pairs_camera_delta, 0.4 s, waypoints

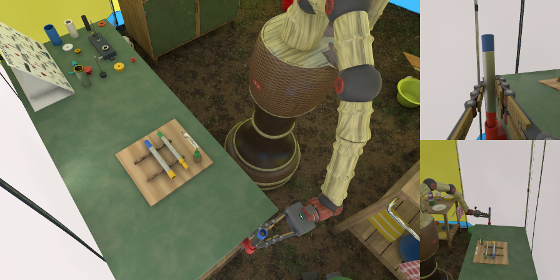R 158 314 853, -91 35 -23, -42 -78 46, 23. Base. Camera 1000, 2 -51 -86

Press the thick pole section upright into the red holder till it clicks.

position x=-1 y=+14 z=+23 rotation rx=+0.1 ry=+0.0 rz=-0.1 grip=-23 | base forward=+0 left=+0 turn_left=+0.0
